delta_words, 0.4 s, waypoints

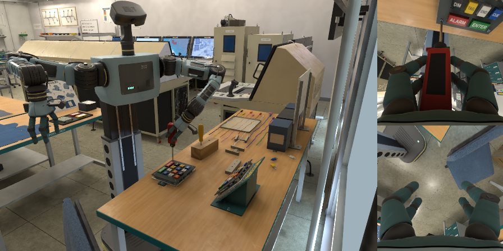R -532 358 887, 1 100 0, 7 0 -100, 78, tips 19 -47 131, 19 47 131, -19 47 131, -19 -47 131. L -96 528 1264, -57 79 25, -36 3 -93, 35, tips 19 23 129, 19 -28 131, -19 -25 130, -19 23 130. Base. Camera 703, 0 35 94, 100 1 0

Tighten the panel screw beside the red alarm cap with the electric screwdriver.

R right 0 tipaway 0 open 1t500500500i500500500m500500500r500499500 L down 6 away 1 tipaway 0 close 15t499473489i500546475m500542477r500460478 B500500500
